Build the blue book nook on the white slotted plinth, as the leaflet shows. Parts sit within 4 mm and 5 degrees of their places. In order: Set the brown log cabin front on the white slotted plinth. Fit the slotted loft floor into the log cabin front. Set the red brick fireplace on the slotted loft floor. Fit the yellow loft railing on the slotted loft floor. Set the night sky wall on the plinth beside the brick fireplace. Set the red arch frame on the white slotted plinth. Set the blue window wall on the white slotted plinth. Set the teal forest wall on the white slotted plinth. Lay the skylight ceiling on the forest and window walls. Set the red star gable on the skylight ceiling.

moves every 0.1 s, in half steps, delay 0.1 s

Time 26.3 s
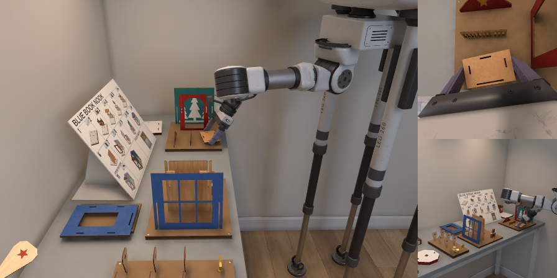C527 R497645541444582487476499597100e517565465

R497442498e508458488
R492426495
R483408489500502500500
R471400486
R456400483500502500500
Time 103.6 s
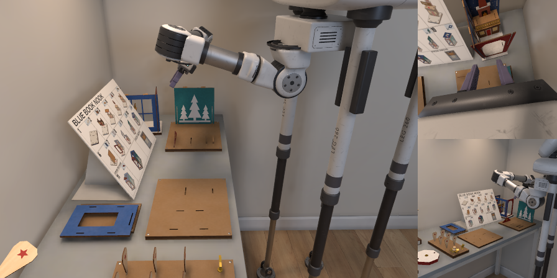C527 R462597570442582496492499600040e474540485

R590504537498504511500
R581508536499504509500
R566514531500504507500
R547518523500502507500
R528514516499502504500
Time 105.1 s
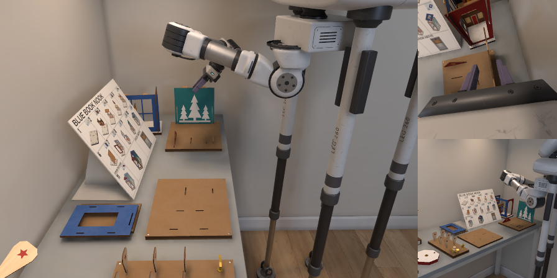C527 R482607581434575498496500600040e476541507

hold
hold
R500500500
R500500500500500500460
hold
hold
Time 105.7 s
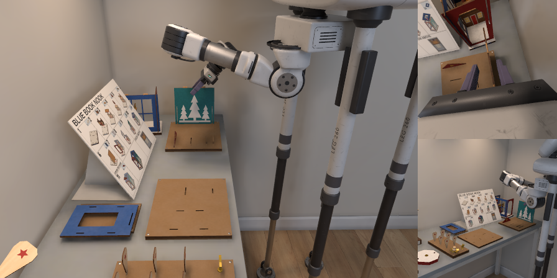C527 R480609581434575498496500600040e475543507

hold
hold
hold
hold
hold
R500492500
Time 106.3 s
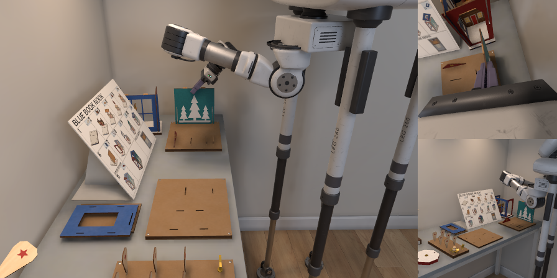C527 R480609581434575498496500600002e475543507

R500476500
R497452501
R496432502500498500500
R491414503
R481400507500496500500
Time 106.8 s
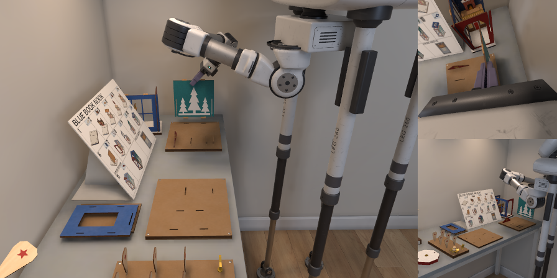C527 R479598582434575497496500600002e476538505

R471394507
R466392509502496501500
R452398507501496503500
R438406507499496502500
R424420507500496500500
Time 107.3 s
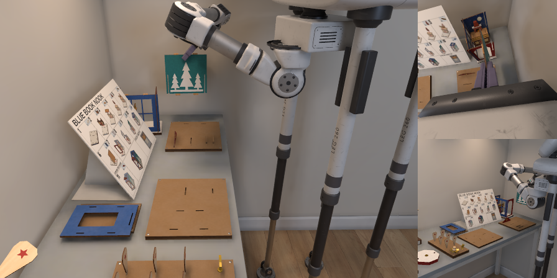C527 R470571583434575495492500600002e480527500

R411436504500496500500
R399454501502496501500
R391472498501496503500
R387490498
R387506498500498500500
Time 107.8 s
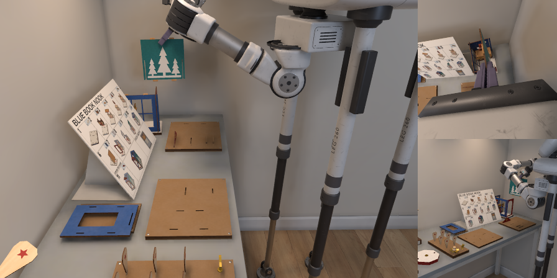C527 R444557584434575493489499599002e482524498

R393516495500496500500
R405524495
R425528499
R445528500501500503500
R468524501
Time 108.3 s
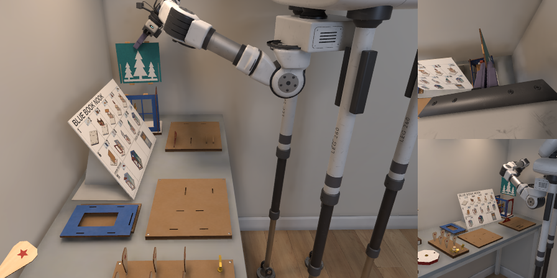C527 R420562583434575491486500599002e479530501

R488512500
hold
hold
hold
R500504500
R503508499
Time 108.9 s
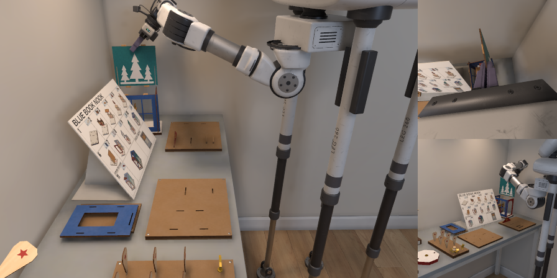C527 R417564583434574491486499599002e478532501

R503510499
R500510500
R500510500501502498500
R502510501
R500510500500500500500
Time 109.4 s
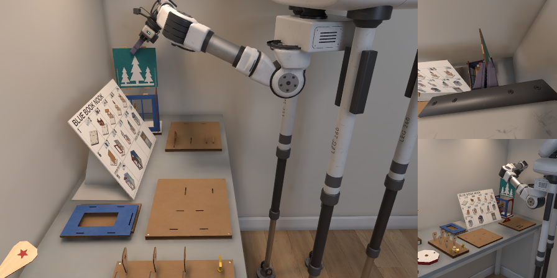C527 R417567583434575492487499599002e478533500

R500510500
hold
hold
hold
hold
R500524500
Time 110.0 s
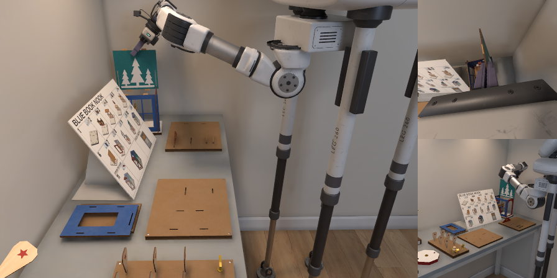C527 R417569583434575492487499599002e477533500

R500546500
R500558500
R500554500
R500544500
R500536500
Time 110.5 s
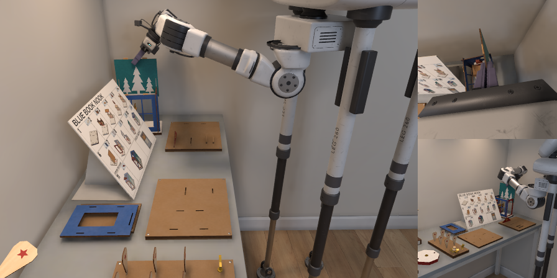C527 R417579583434575492487499599002e476538499

R501530498
R501524498
R500516500
R500514500
R500510500
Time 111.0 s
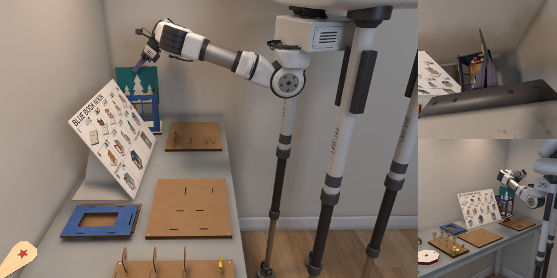C527 R417586583434575492487499599002e474541499

R500508500
R500506500
R500508500
hold
hold
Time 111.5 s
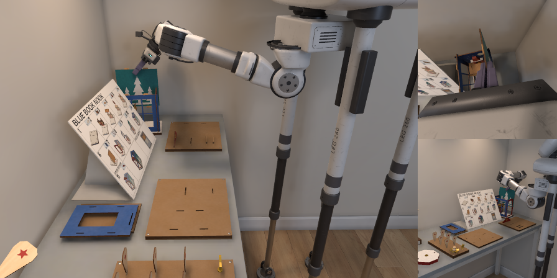C527 R417589583434575492487499599002e474542499

hold
hold
hold
R500522500
R500544500
R500552500
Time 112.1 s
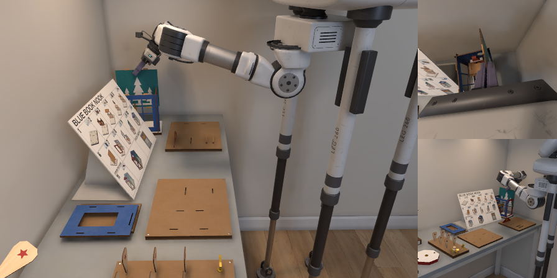C527 R417590583434575492487499599002e474543499

R500548500
R502540501
R502534501
R500526500
R501522498
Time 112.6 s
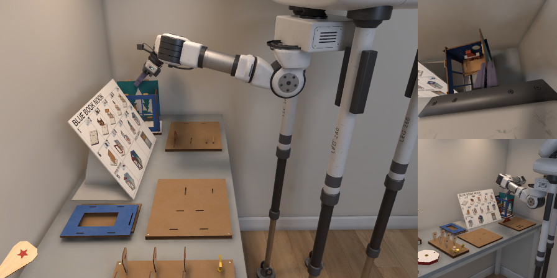C527 R417602583434575492487499599002e472549499

R500516500
R500514500
R500512500
R502510501
R502510501
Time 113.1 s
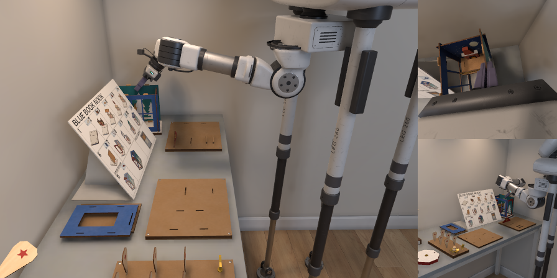C527 R417607583434575492487499599002e472551500

R500512500
R500508500
hold
hold
R500502500500500500538
hold
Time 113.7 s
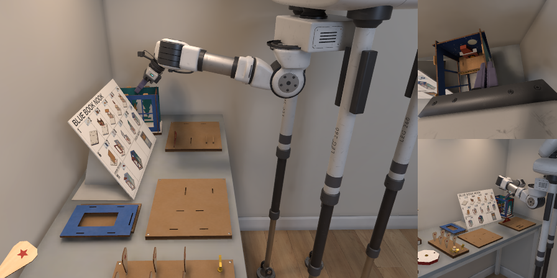C527 R417609583434575492487499599002e472552500

hold
hold
hold
hold
hold
hold
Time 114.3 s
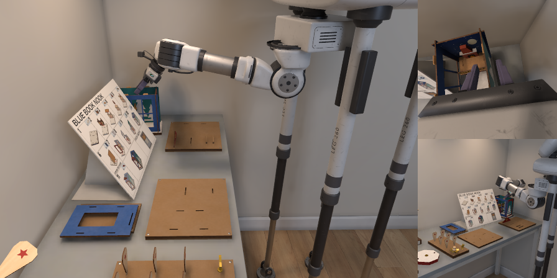C527 R417609583434575492487499599040e472552500

R504490501
R513474502
R520460499
R522454493
R520456470500500500514
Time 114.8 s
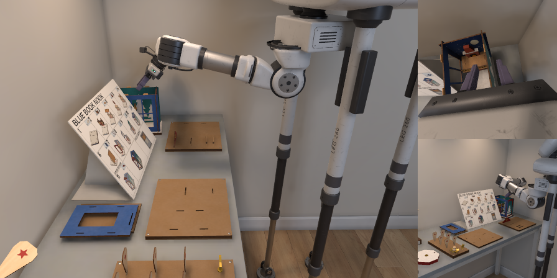C527 R420603583434575492487499599040e472550499

R518464440
R515476414498502499500
R515486400
R516496396
R515504393
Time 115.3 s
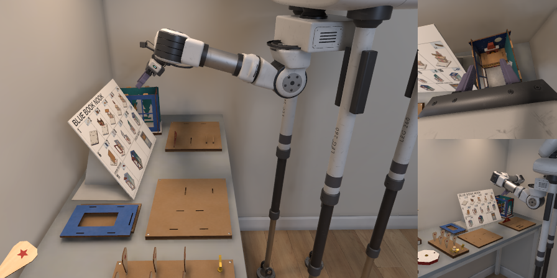C527 R425596564434574492488500599054e474543482

R515510393500502500500
R515514393
R515516393
R516516396501502498500
R516520396
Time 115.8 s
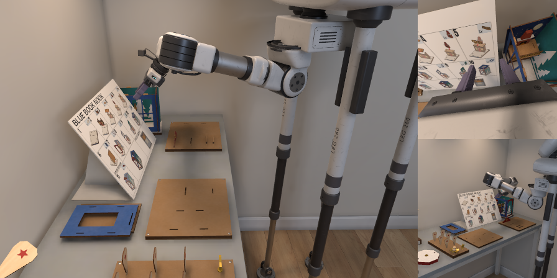C527 R429600535433574493489499599054e482541454

R517522394
R517524394
R517524397498502499500
R517526397
R517526397500502500500
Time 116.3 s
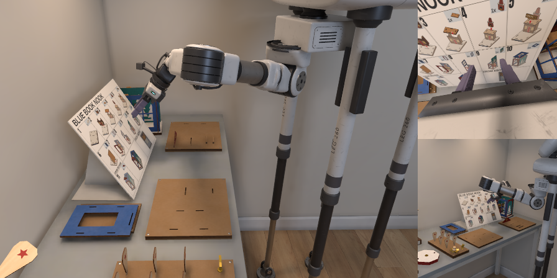C527 R433605508434575494491500600054e498544429

R515526397
R515528397e591512438
R515528397500502500500e595508445
R517528397e598510452
R516530396e596514460
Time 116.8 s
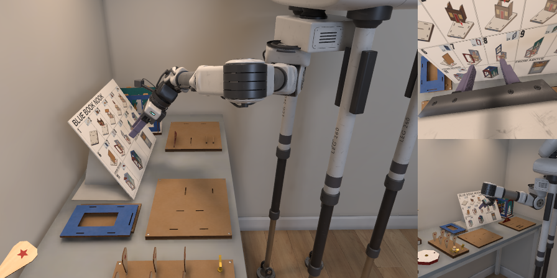C527 R437613480433574495493500600054e522548410

R513530396500502500500e592514469
R510530397e587508476
R512532398e581506481
R507532397500502500500e570506488
R503534400e558504492
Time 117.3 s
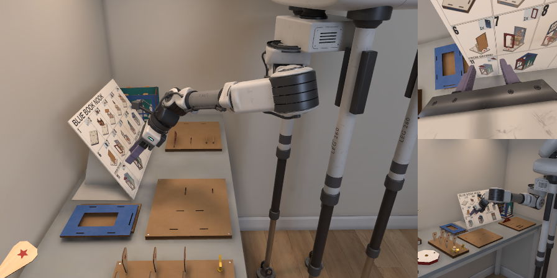C527 R440621453433574496494500600054e546550402

R498538401e544504495
R491544404e523508498
R481544419498502499500e504514498
R473544439e488520497
R472540463e478524497
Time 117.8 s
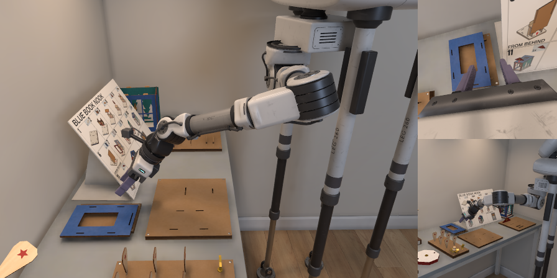C527 R438631429433575497496500600054e555552401

R474534481500500500500e474522500
R480522494
R492510497
hold
R500500500
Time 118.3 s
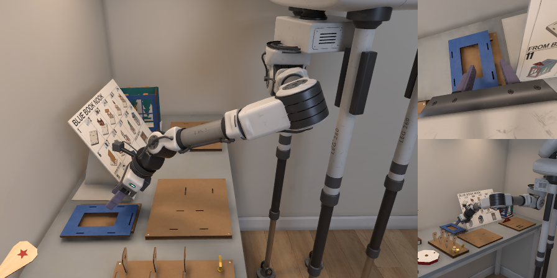C527 R433638425433575497496500600054e550557400

hold
R493508500
R479520499
R471530498
R471530498
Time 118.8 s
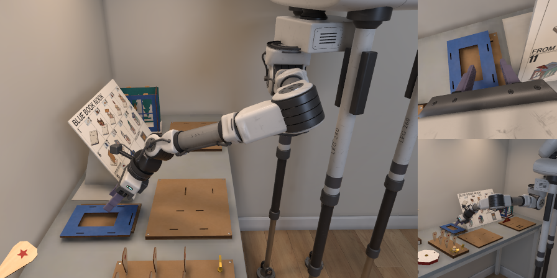C527 R430640425433575497496500600054e548559400

R475526498
R479522499
R486516500
hold
hold
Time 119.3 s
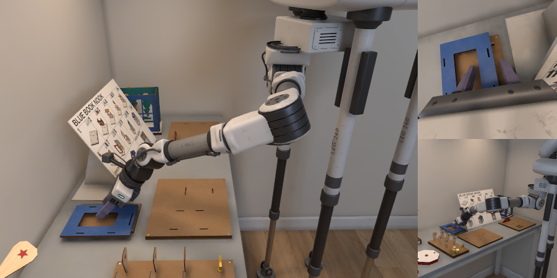C527 R425646424433575497496500600054e542565401

R500500500500500500460
R500500500500500500460
R500500500500500500460
hold
R500500500500500500461
hold
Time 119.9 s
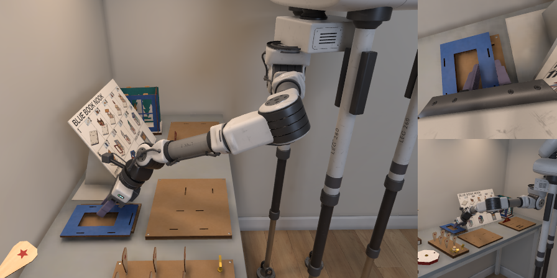C527 R425646424433575497496500600033e542565401

R500498500
R500482500e499478502
R500462500e504464501
R504436501e511444502
R509414501e516428505
R516402505e525418509
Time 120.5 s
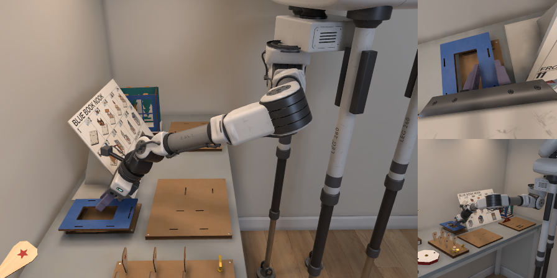C527 R425639424433574497496500600033e543558401

R522394510500498500500e532416514
R531392515e547440509
R536394521e558470502
R544400528500498500500e560488499
R547406538e556498498
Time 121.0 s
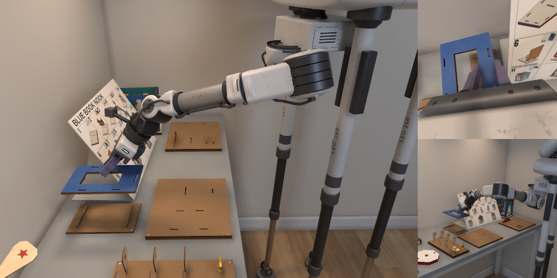C527 R432611428433574496495500600033e553542403

R549410546502498501500e548492503
R549416556e539500502
R549424568500498500500e526490505
R547434578500498500500e513478509
R540446588500498500500e491488503
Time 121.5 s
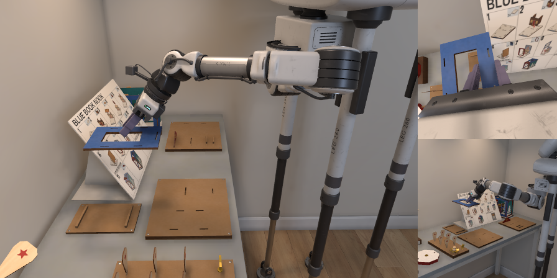C527 R445588441433574495493500600033e565540404

R534456598500498500500e468494501
R525466605500496500500e439502498
R517474609e418494504
R509482611502498501500e398496510
R503488612500498500500e385486523
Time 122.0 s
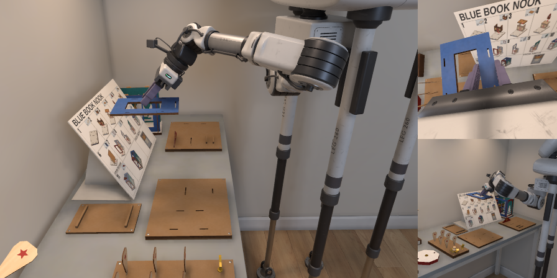C527 R454577467434574493490500599033e555537405

R498494613500498500500e368492533
R491498613e358502546
R486504613e360502561
R484508612500498500500e363504575
R482508612e370506585
